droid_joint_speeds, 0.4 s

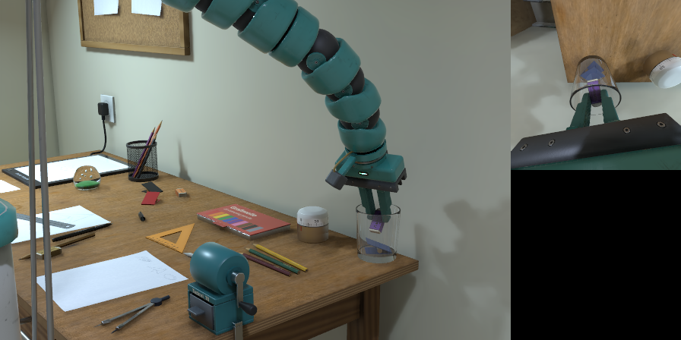R joints 68 24 22 -5 41 -14 -63, 12 -839 84, 12 -39 -91, 96 29 0, 19. Torso joints 831. Camera -767 51 454, 77 -60 -24, -62 -78 -2

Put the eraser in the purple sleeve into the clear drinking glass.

[0.07, -0.03, -0.06, 0.03, -0.01, -0.01, 0.09, 0.69, 0.000]
